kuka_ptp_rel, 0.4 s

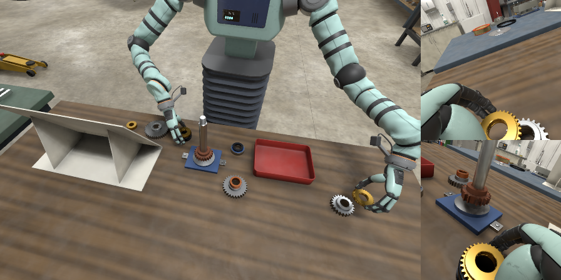R joints 23 45 -42 104 57 -50 53, 438 -134 16, -11 40 -91, 97 26 0, 74, tips 13 -4 104, 17 83 106, 4 83 105. L joints 31 39 14 56 76 -71 15, 574 480 72, 11 -41 -91, -97 -26 0, 49, tips 13 -9 105, 18 -70 106, 3 -70 105. Torso joints 298. Base. Camera 950 115 625, -63 -17 -76, -27 96 1

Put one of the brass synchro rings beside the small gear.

R: GRIP(74.0)
R: SET_middle({middle_x -0.9, middle_y -0.2, middle_z -0.1})
L: PTP_REL {A1 -0.42, A2 -2.53, A3 -1.80, A4 1.80, A5 -3.13, A6 2.33, A7 1.99}
L: GRIP(34.1)
